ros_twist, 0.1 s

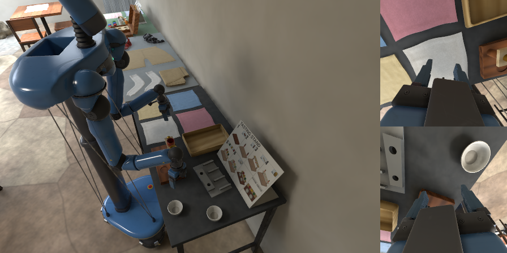R 389 -246 942, 0 0 -100, -60 -80 0, 83. L 294 282 962, 14 -4 -99, -14 -99 2, 55. Base. Camera 481 -965 2015, -1 73 -68, 100 -1 -3

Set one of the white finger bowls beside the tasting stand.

right_twist: {linear: {x: -0.010, y: -0.082, z: -0.028}, angular: {x: 0.04, y: 0.02, z: 0.71}}
right_gripper: {position: 0.086}
left_twist: {linear: {x: 0.000, y: 0.000, z: 0.000}, angular: {x: 0.00, y: 0.00, z: 0.00}}
left_gripper: {position: 0.055}
cmd_vel: {linear: {x: 0.000, y: 0.000}, angular: {z: 0.00}}
